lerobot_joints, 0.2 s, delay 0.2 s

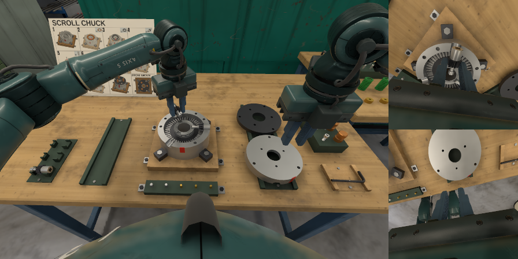R joints 102 56 -89 125 -78 96 -110, 358 -206 1040, 0 -1 -100, -2 -100 1, 20. L joints 81 19 -75 79 -101 100 89, 519 66 978, 0 0 -100, 51 -86 0, 24. Torso joints 403. Base. Head 2 47. Camera 109 2 1331, 68 2 -73, 3 -100 0
{"right_j1.pos": 101.5, "right_j2.pos": 56.5, "right_j3.pos": -88.7, "right_j4.pos": 124.9, "right_j5.pos": -78.3, "right_j6.pos": 95.7, "right_j7.pos": -109.8, "right_grip.pos": 19, "left_j1.pos": 81.3, "left_j2.pos": 18.6, "left_j3.pos": -75.5, "left_j4.pos": 79.3, "left_j5.pos": -100.6, "left_j6.pos": 99.7, "left_j7.pos": 89.5, "left_grip.pos": 21, "t1.pos": 403.5, "forward.pos": 0.0, "left.pos": 0.0, "turn_left.pos": 0.0, "pan.pos": 1.6, "tilt.pos": 47.0}

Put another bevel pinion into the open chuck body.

{"right_j1.pos": 101.5, "right_j2.pos": 56.5, "right_j3.pos": -88.7, "right_j4.pos": 124.9, "right_j5.pos": -78.3, "right_j6.pos": 95.6, "right_j7.pos": -109.8, "right_grip.pos": 19, "left_j1.pos": 80.7, "left_j2.pos": 18.8, "left_j3.pos": -75.8, "left_j4.pos": 79.5, "left_j5.pos": -101.0, "left_j6.pos": 99.0, "left_j7.pos": 89.3, "left_grip.pos": 0, "t1.pos": 403.5, "forward.pos": 0.0, "left.pos": 0.0, "turn_left.pos": 0.0, "pan.pos": 1.7, "tilt.pos": 47.0}
